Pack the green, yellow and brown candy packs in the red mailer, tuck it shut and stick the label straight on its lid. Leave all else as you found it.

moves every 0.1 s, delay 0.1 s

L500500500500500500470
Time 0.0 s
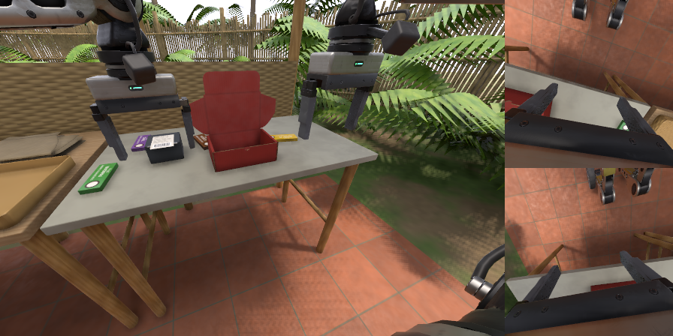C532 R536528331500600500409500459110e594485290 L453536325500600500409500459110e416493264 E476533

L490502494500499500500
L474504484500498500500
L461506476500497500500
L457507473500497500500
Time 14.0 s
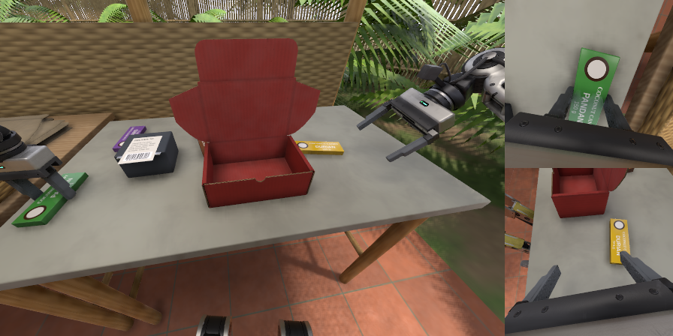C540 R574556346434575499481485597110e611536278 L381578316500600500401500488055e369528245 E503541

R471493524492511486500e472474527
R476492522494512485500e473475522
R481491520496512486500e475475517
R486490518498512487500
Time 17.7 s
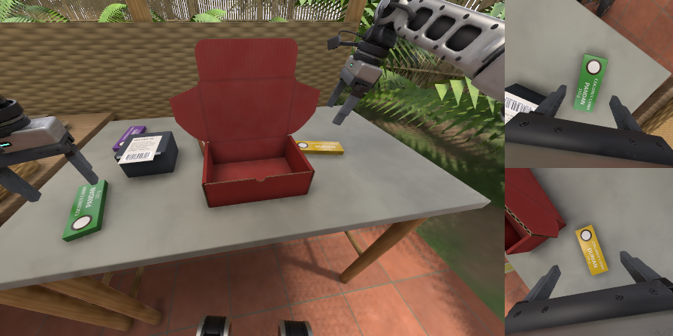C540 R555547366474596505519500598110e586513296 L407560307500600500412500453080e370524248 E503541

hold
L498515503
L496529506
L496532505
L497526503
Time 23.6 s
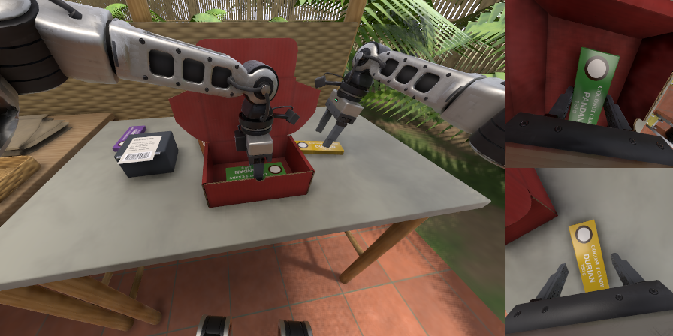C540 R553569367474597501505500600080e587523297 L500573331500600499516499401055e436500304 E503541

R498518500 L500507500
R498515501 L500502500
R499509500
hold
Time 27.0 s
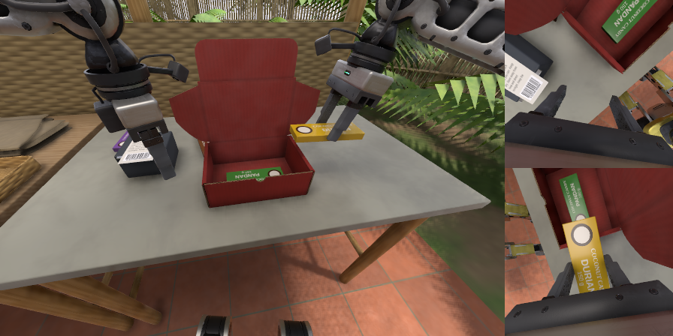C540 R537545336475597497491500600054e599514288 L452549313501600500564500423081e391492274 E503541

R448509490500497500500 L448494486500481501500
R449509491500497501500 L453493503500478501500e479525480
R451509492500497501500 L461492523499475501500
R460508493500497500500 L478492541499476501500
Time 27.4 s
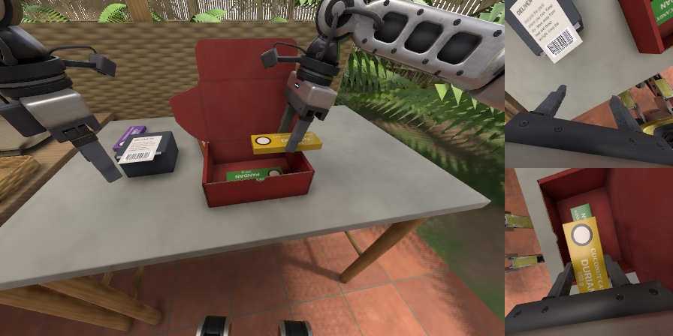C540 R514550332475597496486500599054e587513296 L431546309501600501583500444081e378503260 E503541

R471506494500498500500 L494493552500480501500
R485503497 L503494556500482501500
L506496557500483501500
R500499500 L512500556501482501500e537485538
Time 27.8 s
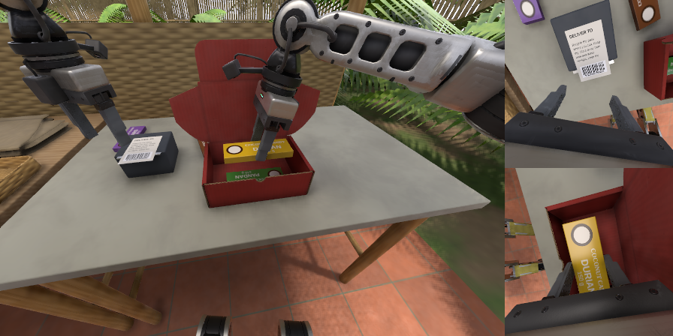C540 R501553330475597495483500599054e578514300 L425543329500600499596499473081e385498270 E503541

L519504554501481500500
L527510548501481500500
L535517541501482501500
L541521534501482501500
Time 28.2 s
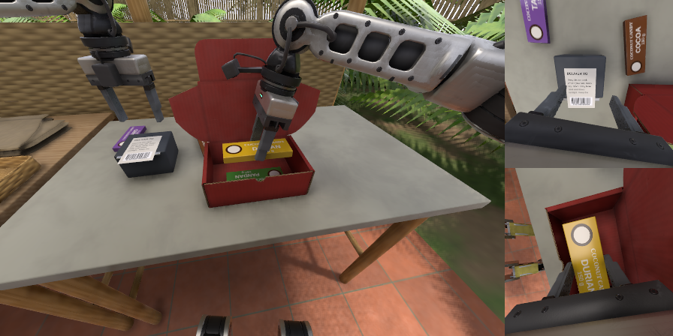C540 R501553330475597496483500599054e578514300 L433544351500600499600500501081e401494286 E503541

L544524529501483500500
L545525526501484500500
L543525523501484500500
L535520518500487500500
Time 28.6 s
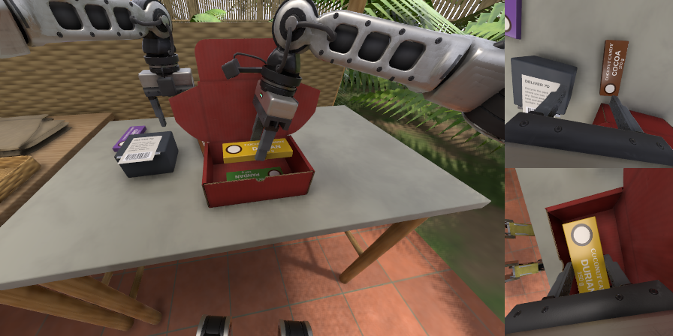C540 R501553330475597496483500599054e578514300 L451553364500600499597500526081e419498299 E503541

L525514514500491500500
L514508508
L505503502501499500500
L500500500
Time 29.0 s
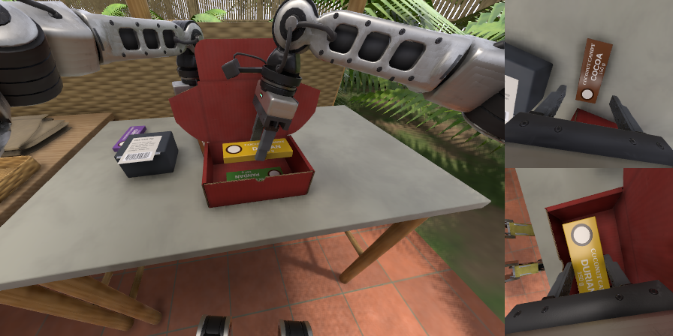C540 R501553330475597495483500599054e578514300 L462560369500600499592501539081e431504305 E503541

hold
hold
R500513501 L496513507502499496500
R500527502501499500500 L493526513503499493500
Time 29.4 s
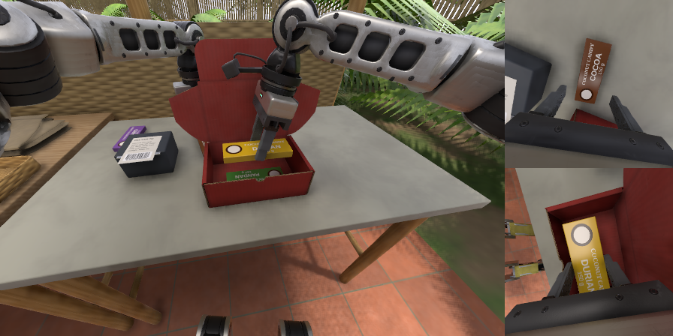C540 R501553330475597495483500599054e578514300 L462560369500600500592500539081e431503305 E503541

R499532503 L494531512502499494500
R500529502 L498526507502500497500
R500523501 L499522503
R500517500 L500519501501500499460
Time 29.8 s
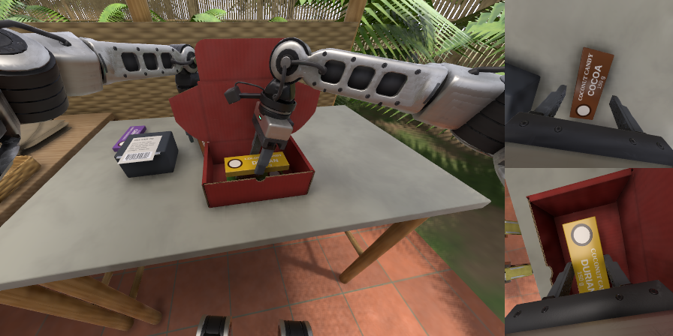C540 R501565331475597496482499598054e579520300 L460571374508600503591492540081e427510306 E503541

R500512500 L500512500500500500460
R500511500500500500519 L500504500500500500460
R500507500 L500500500500500500490
L500500500500500500490
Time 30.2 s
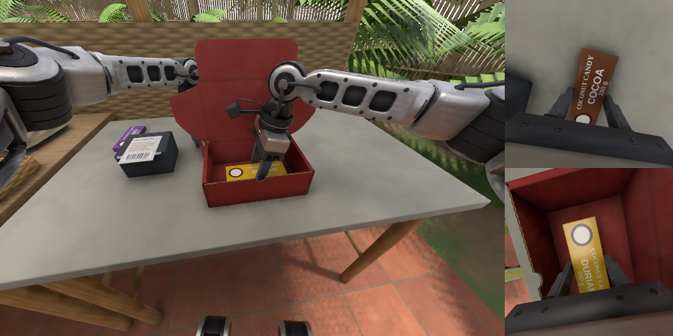C540 R501571331475597496482499598069e579523301 L460577374508600503591491540055e427512307 E503541

L500500500500500500490
hold
hold
R500483501 L498488500e501491498
R500465502 L495474498
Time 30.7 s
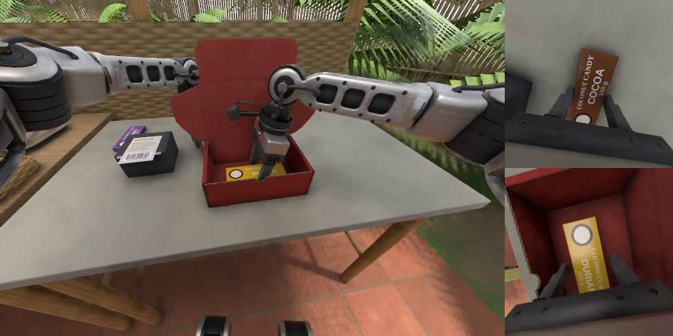C540 R501571331475597496482500598073e579523301 L460576374508600503591491540055e427512307 E503541

R503455501 L487464494500505500500
R510456501 L478463490500510500500
R522458501500500499500 L471463487500513500500
R533460499500500498500 L466463484500515500500
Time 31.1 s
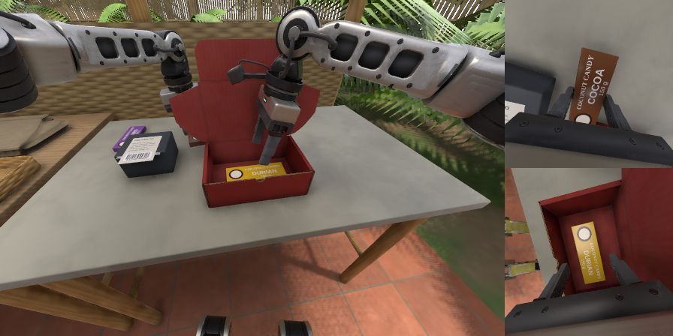C540 R504553331475597496482499598073e579515300 L453562371509600503595491531055e422505303 E503541

R540461498500500498500 L464464483500515500500
R541463499500500498500e520482485 L464465483500515500500
R543466503500500498500 L466466479499517500500
R545469509500500498500 L469468474499518500500
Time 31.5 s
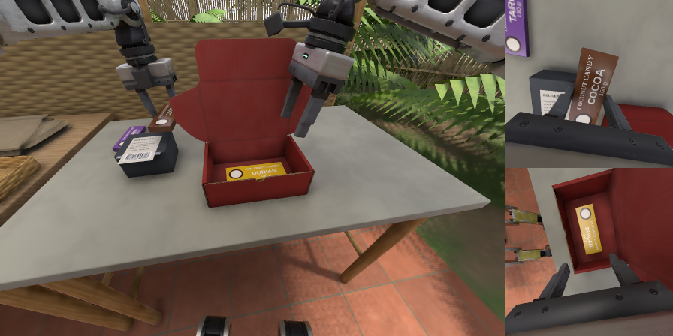C540 R521536331477597497482499598073e587508294 L437546364509600501599491508055e411499296 E503541

R545475517500500498500e509487489 L476474465500518501500
R545482524500500498500e503485492 L484481456500518501500
R544488530500500498500e497486495 L493490450499518500500e467496466
R543493534500500498500e491488500 L501496447499517500500e470500467
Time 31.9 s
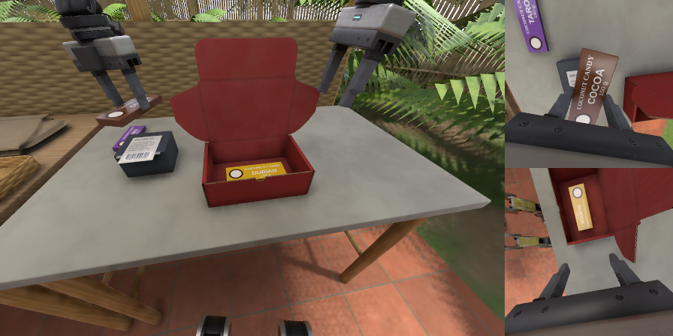C540 R541526340479598496482500598073e592502289 L428536347508600499598492481055e398495284 E503541

R542495536501500497500 L505500446499516500500e472505469
R539496535 L507501447499516500500e476508472
R531497529501500498500 L511502448499516500500e480509475
R523499521 L516504450499517499500e485509481
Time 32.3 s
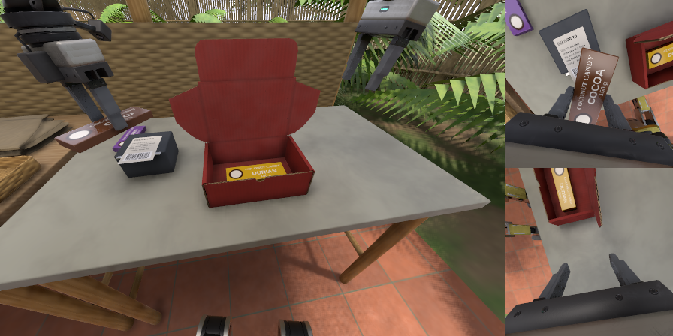C540 R558523354481598497482500598073e585499291 L430536324507600497590492457055e386497270 E503541

R512500511500500498500 L528506462499520499500e496501494
L540509476499522500500e509492509
L548511494499520500500e522485523
L550512508499518500500
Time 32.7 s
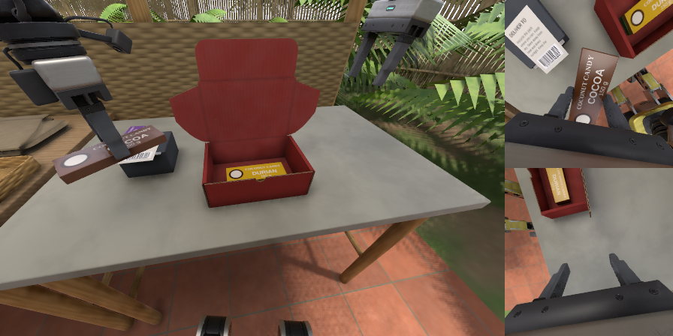C540 R563523358483598496482501598073e578498294 L443539310506600494573492432055e384497267 E503541

L550512516500516499500
R500500501 L550512518500515499500
L550511518500515499500
L551512518500515500500e544494532
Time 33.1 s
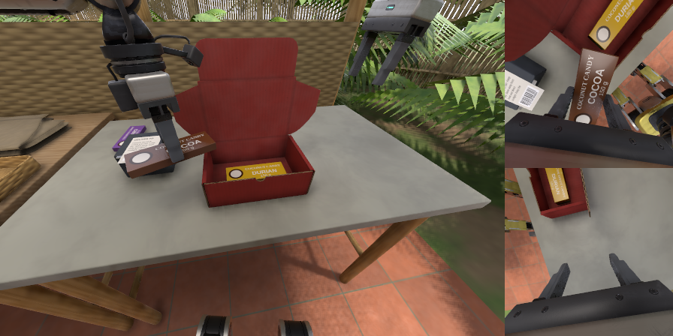C540 R562523358483599497482500598073e577498294 L464544317504600492555491417055e398491282 E503541

L551512518500515499500e546497529
L550512518500515499500
L549512518500515499500
L547511517501515500500
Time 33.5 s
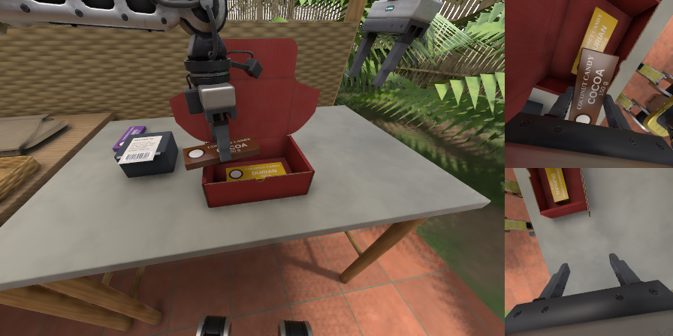C540 R562523358483599497482500598073e578498294 L485549324503600491534491406055e417491295 E503541

L539510514501512500500
L530507511500508499500
L517504506500504499500
hold
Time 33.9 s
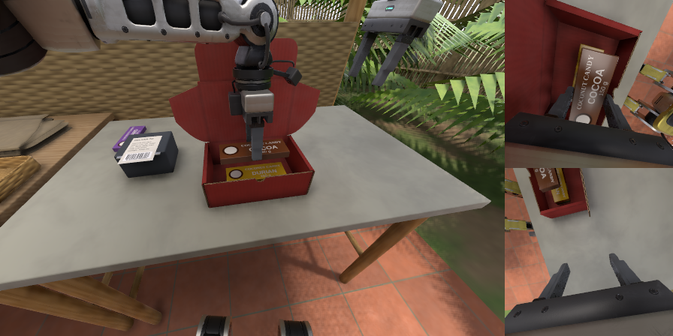C540 R562523358483599497482500598073e577498294 L500553330501600491518491402055e434495301 E503541

hold
hold
hold
L500514502
L500527504500501500500
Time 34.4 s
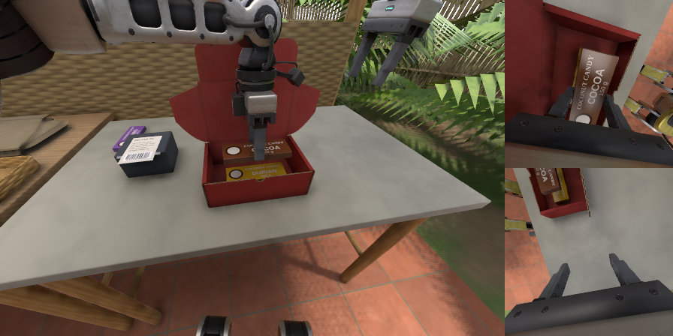C540 R562523358483599497482500598073e577498294 L501553330502600491518491402055e436495302 E503541

L500529503
L500521501
L500516500e501504502
L500513500500500500518e501502501
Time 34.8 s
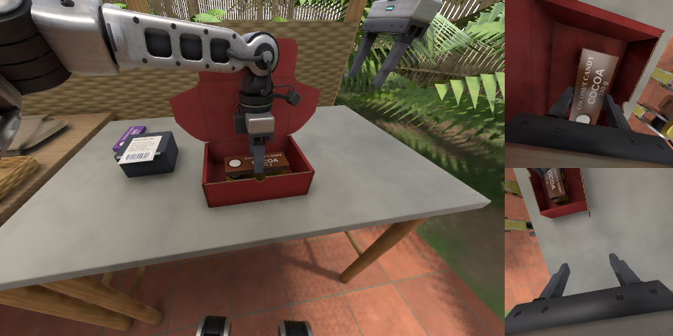C540 R562523358483599497482500598073e577498294 L501564331501600491517491402055e436500304 E503541

L500508500
hold
L500500500
hold
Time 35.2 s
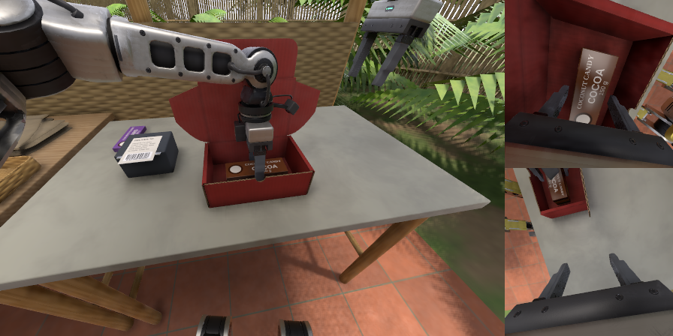C540 R562523358483599497482500598073e578498294 L501568331501600491517491402073e436501305 E503541

hold
R500498500 L500498500
R500491500e502492499 L500491500e500491500
R500484500e503484499 L500484500e500483500
R500482500e502481499 L500482500e500481500
R500487500e501486500 L500487500e500486500
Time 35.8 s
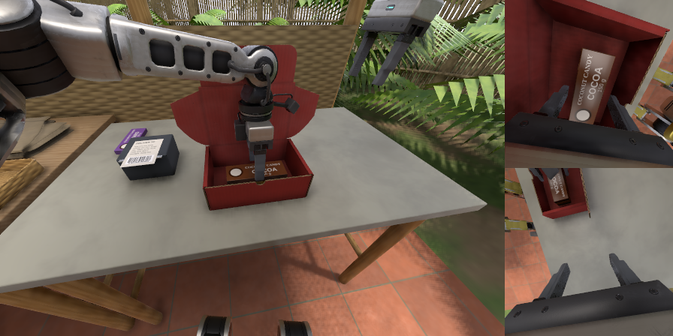C540 R562523358483599497482500598073e578498294 L501567331502600491517491402073e436501305 E503541

R500493500e500493500 L500494500
Re499499500
hold
hold
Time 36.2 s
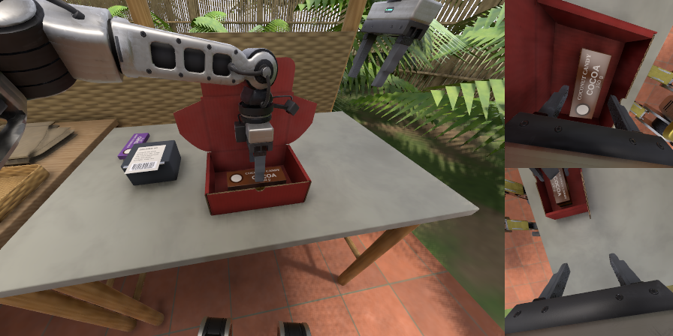C540 R562524358483599497482500598073e578498294 L501568331501600491517491402073e436501305 E503541

hold
R481506500500500500467 L493484498500500500467
R461512500 L484469494501500499500
R452515500 L471465488502500498500
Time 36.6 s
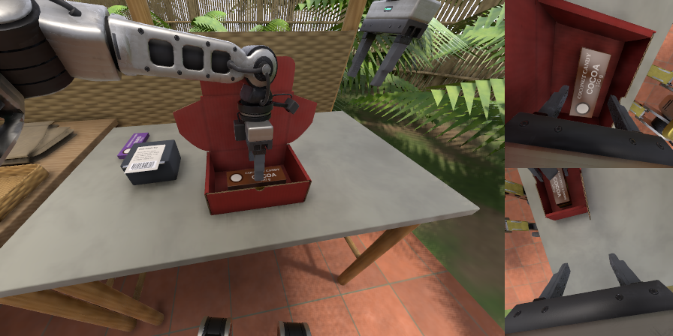C540 R559524358483599497482500598059e578499294 L500565330501600491517491402062e435500304 E503541

R452515500501501501500 L462469482502500498500
R461513500 L458471479501499498500
R472509500 L458471479501499497500e454489473
R486505501 L458471479501500497500
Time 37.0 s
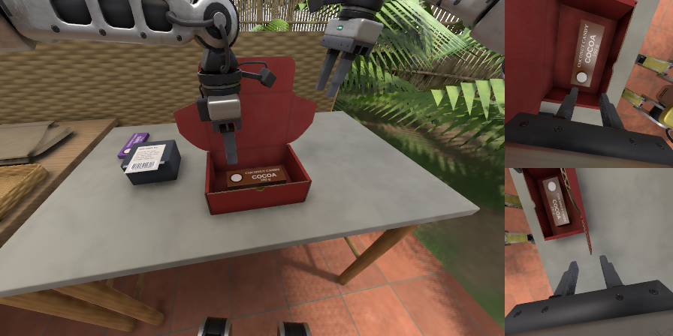C540 R540531358483599497483500599040e575501297 L485551324505600494517494402040e417493296 E503541

R496502500 L458471480502500498500
R500500500 L457471487502500497500
L459471499502500497500
L469478521502500497500
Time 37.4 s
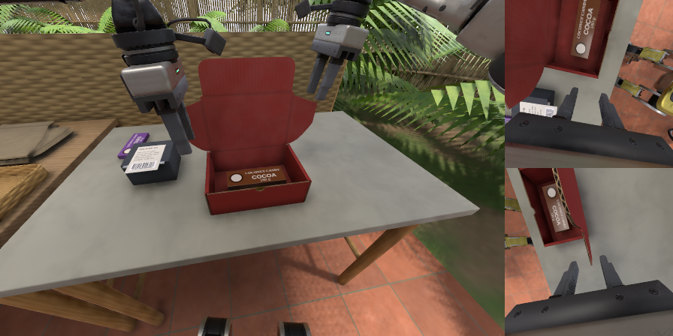C540 R536532358483598498483499599040e573502297 L467538316510599498517496402040e398492283 E503541

L482486542502500497500e503502504
L492495553502500497500e515500515
L498499552502500498500
L501501543502500498500
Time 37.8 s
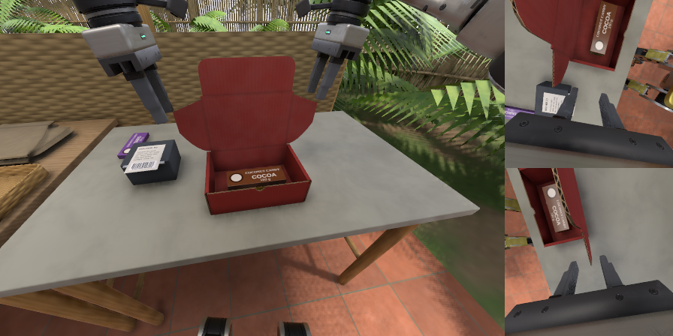C540 R536532358483598498483499599040e573502297 L457531331515599501517498401040e397494283 E503541

L501501531
L501500517
L501500506501499500500
hold
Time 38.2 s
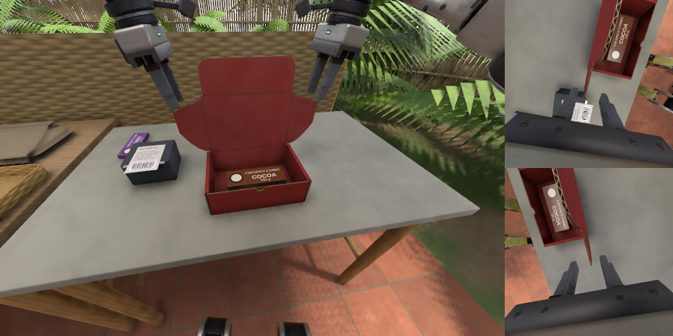C540 R536532358483598498483499599040e573502297 L458532344517598502517499401040e404495289 E503541

hold
L500500501
R502500502 L501500503500501500500 B498500501
R502500505 L502500506 B495500504
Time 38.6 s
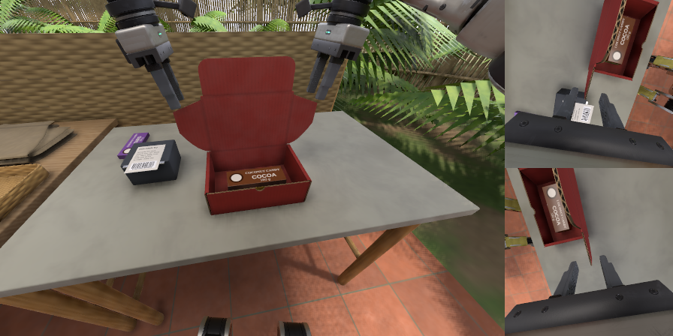C540 R536532358483598498483499599040e573502297 L458532345517598503518500402040e404495289 E503541

R503500508 L503500509 B492500506
R503500510500501500500 L503500511 B489500508
R505500511 L505500514500501500500 B487500509
R507500511500501500500 L506499515 B486500509
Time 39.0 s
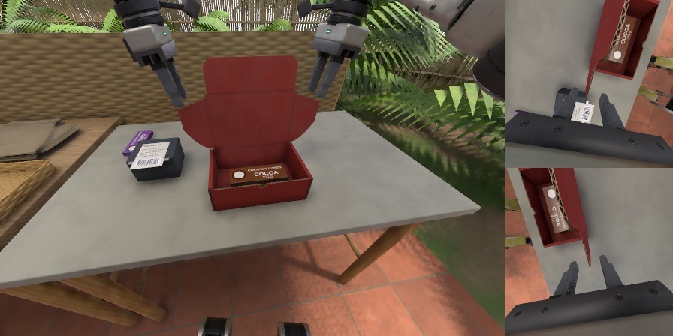C540 R538532361482598497484500599040e569502298 L459532348517598503517500401040e407495291 E503541

R508500511500502500500 L507500514500502500500 B487500509
R508500510 L507501513 B489500508
R507500507500501499500e462502503 L507500511501501500500 B491500507
R507500503500501499500e476502501 L507500508501501500500 B493500505
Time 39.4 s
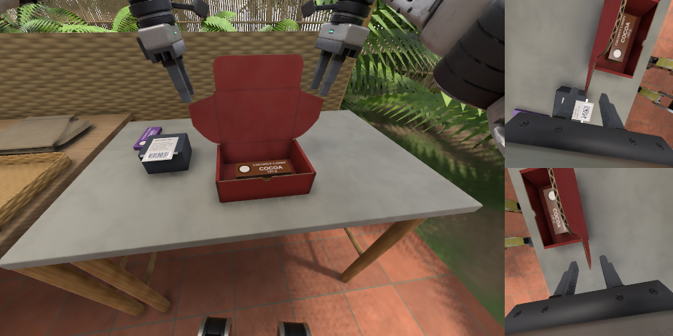C540 R541532366482598498486500599040e559502300 L462532355517598502515499401040e413495295 E503541

R506500501e492502499 L506500505500501500500
R507500501500502500500e507500500 L506500503500501500500
R505500501e521499498 L505500502500501500500
R503500499e520499499
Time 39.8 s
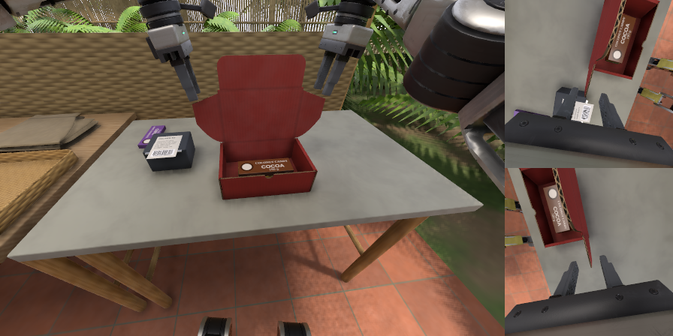C540 R544532367483598498487500599040e553503300 L464532357517598502513500401040e417496297 E503541

Re508499499
hold
hold
L500500500
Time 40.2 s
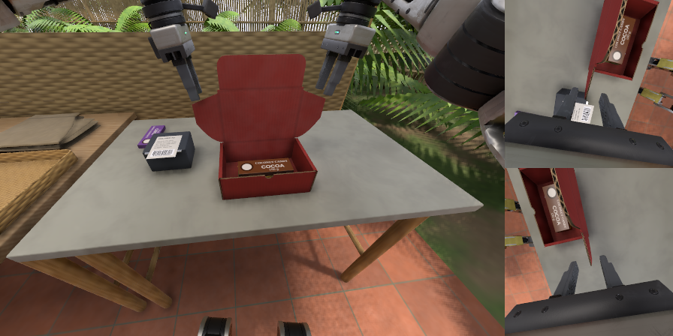C540 R544532367483598498488500599040e558503300 L465532357517598502513500401040e417496297 E503541

hold
hold
R498507501 L500507501
R496513501 L501514502500501500500
R497516501 L502517502
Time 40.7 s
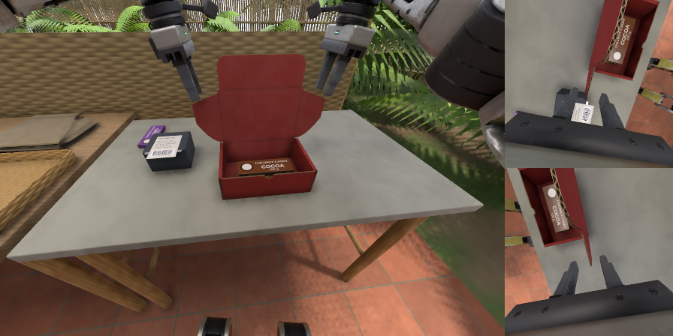C540 R544533367483598498488500599040e560503300 L465533357517598502513500401040e417496298 E503541

R497516500 L502516501
R498513499 L502513500
R498509500 L502509500
L501505500
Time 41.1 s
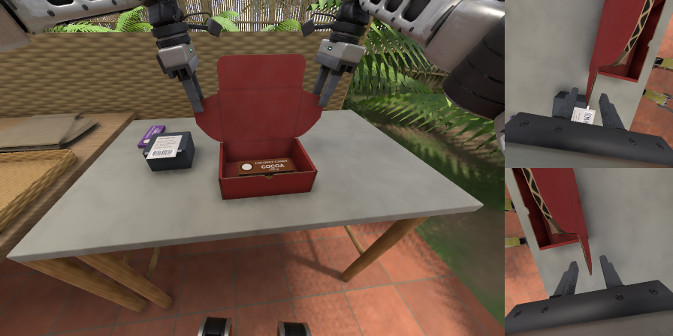C540 R543540367483598498488500599040e567506300 L466539358517598502512500401040e416499298 E503541

R500502500
hold
R500500500500500500460 L500499500500500500460
hold
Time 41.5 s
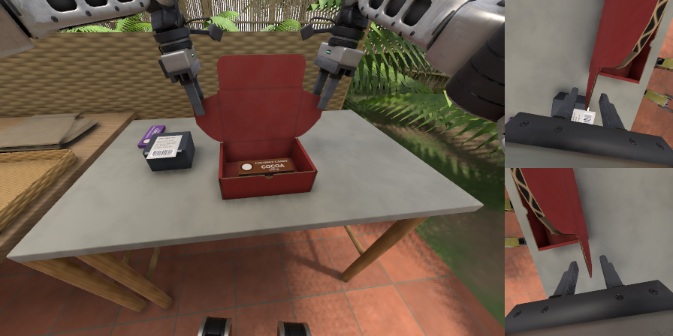C540 R542541367483598498488500599040e568506300 L466541358517598502512500401040e416499299 E503541

hold
hold
R500500499500501500500 L500500499500499500500
R500500497500507500500 L501500497500493500500
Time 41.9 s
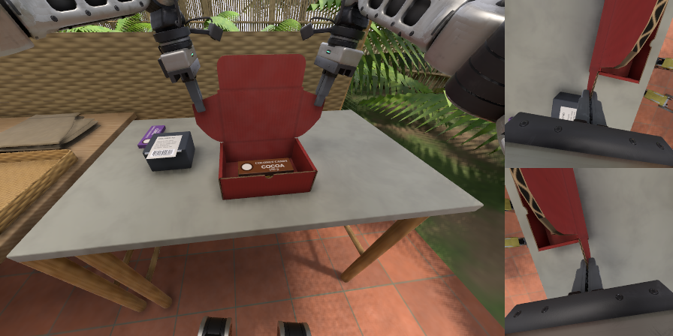C540 R542541367483598498488500599002e567506300 L466541358517598502512500401002e416499298 E503541

R500500495500513500500 L501500495500487500500
R500500493500517500500 L502500493500483500500
R500500492500519500500 L503500492500482500500
R499500491501519500500 L503500492500481500500
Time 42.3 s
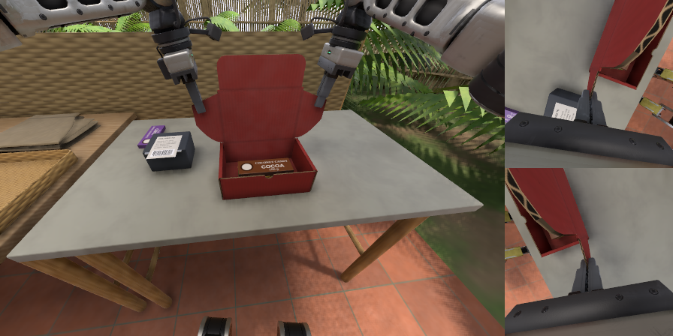C540 R542541365483598501505500600002e574506299 L466541356517598506528501404002e413498297 E503541

R498500491502519501500 L504500491501481500500
R498500491502519501500 L504501491502481500500
R497501491502519501500 L505501491502481499500e496490492
R497501490503519501500 L506501491503481499500
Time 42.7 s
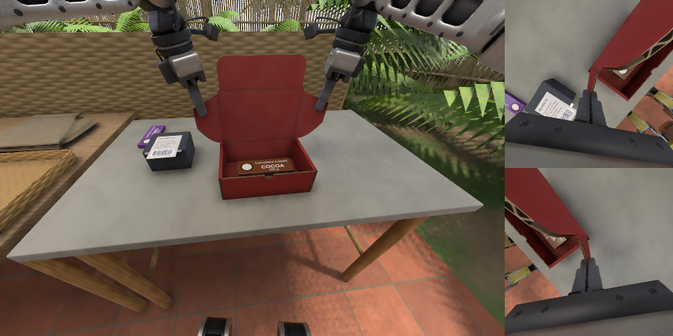C540 R542541361483598508532498595002e584505295 L468541352514598513554503416002e410496294 E503541

R497501490503519502500 L506501491503482499500
R496501491503519502500 L506501492503482499500
R496501491503519502500 L507502492503481499500
R495502491504519502500 L507502492504481498500
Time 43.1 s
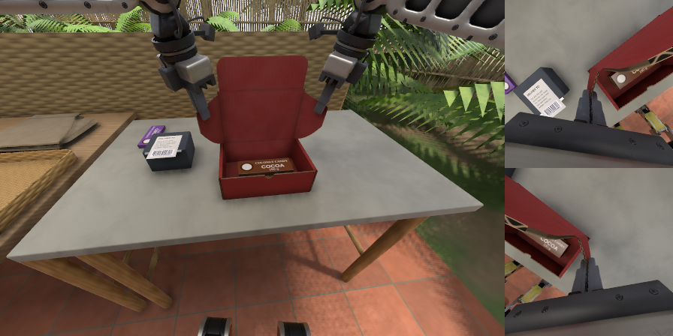C540 R541541357485597517558494581002e591504291 L470541348510597521575506434002e409491291 E503541

R495502492504519503500 L507502493504482498500
R495502492503518503500e507494492 L508502494504482498500
R494502492503518503500 L508502494504482497500
R494503492504518504500 L508503494504482497500
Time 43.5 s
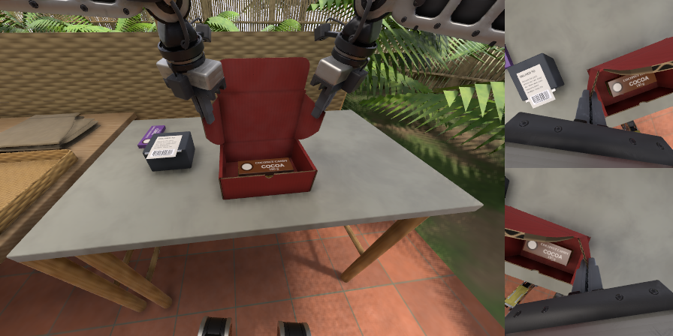C540 R539542353488596527578493562002e595502287 L473542345505595529591508458002e410488289 E503541

R494503493505518504500 L508503494505482497500
R493503493505518504500 L508503494505482497500e510488496
R493503493504518505500 L508503494505482496500
R493503494504518505500 L509504495505482496500
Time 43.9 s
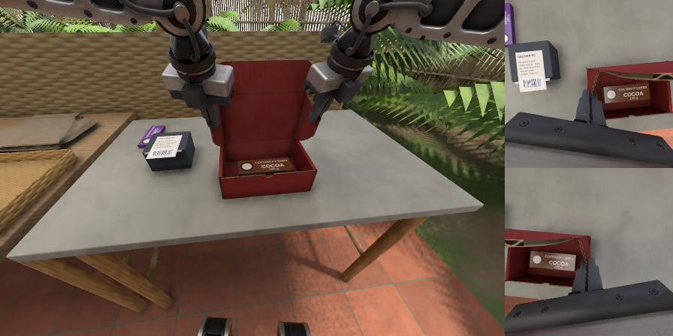C540 R536544350491593536592494538002e597500285 L476544343500593537599506485002e414484287 E503541

R494504494505518505500 L509504495506483496500
R494505493507516506500 L508505494508484496500
R495506492509515506500 L508507493510486496500
R497509491511511505500 L506509492512489497500
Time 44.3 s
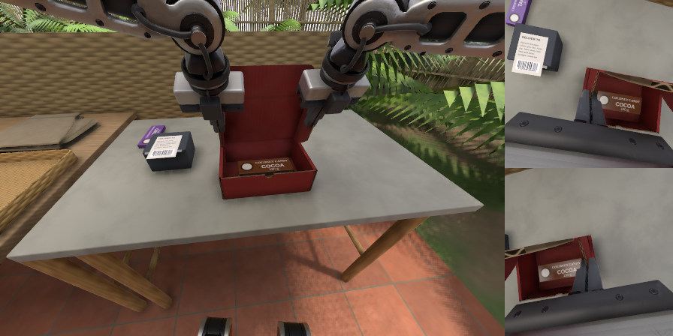C540 R533545347494589546599500513002e598499283 L480545341494588546599501512002e419479286 E503541

R498511491514507504500 L504512491514493498500
R500513490516504504500 L503514490516497500500
R501515489517501503500e511508493 L502515489517499501500
R501516490517500502500 L501516489518499502500e527494501
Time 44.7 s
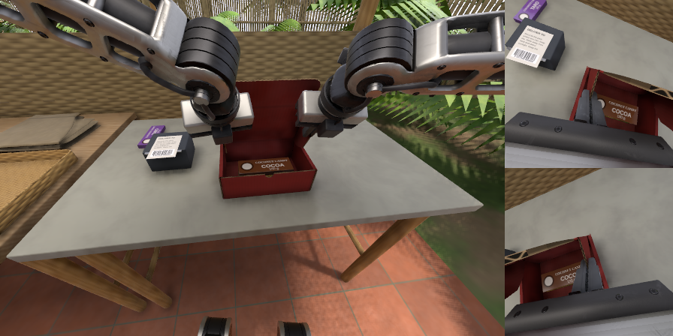C540 R532550343495576565600506501002e602501281 L482550337490576564597495522002e425475285 E503541

R501517491517500502500 L501517490518500502500
R501517493517500502500 L500518492517500502500e531509515
R501516494516500502500 L501517494516500502500e528519522
R500513496512500501500 L501514496513499501500e521521521
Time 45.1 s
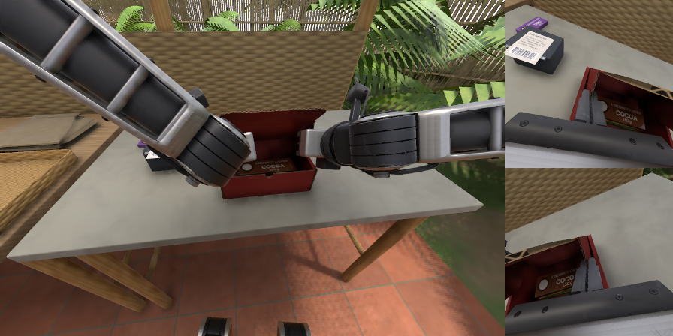C540 R533557339492555583600509504002e605508281 L482557333488555583598492520002e438475288 E503541

R500509497508500501528 L501510497509500500528e515517515
L500505498504500500500e507509508
R500501499500500500500 Le501503503
hold
